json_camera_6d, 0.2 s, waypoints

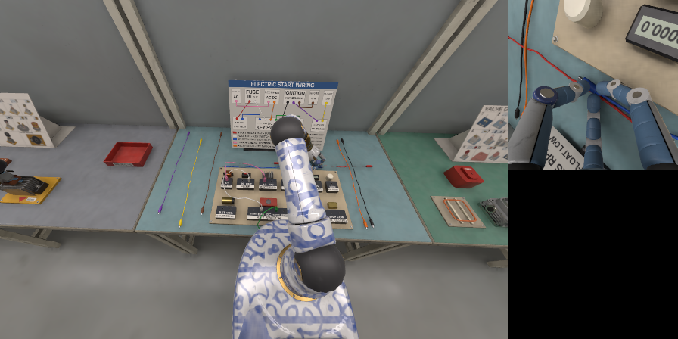R 348 -23 935, 57 56 60, -80 18 58, 10, tips 0 -14 147, 10 7 146, -10 7 146. Base. Head 0 55. Camera 770, 0 -57 -82
{"arm": {"position": [0.348, -0.023, 0.935], "rotation": [-0.214, 0.806, -0.551, -0.795, 0.184, 0.578], "gripper": 0.010, "thumb": [0.000, -0.014, 0.147], "index": [0.010, 0.007, 0.146], "middle": [-0.010, 0.007, 0.146]}, "base": [0.000, 0.000, 0.000], "head": [0.000, 0.960]}

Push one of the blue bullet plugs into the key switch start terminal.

{"arm": {"position": [0.348, -0.018, 0.939], "rotation": [-0.212, 0.804, -0.555, -0.797, 0.187, 0.575], "gripper": 0.000, "thumb": [0.000, -0.014, 0.147], "index": [-0.003, -0.001, 0.137], "middle": [0.006, -0.001, 0.136]}, "base": [0.000, 0.000, 0.000], "head": [0.000, 0.960]}
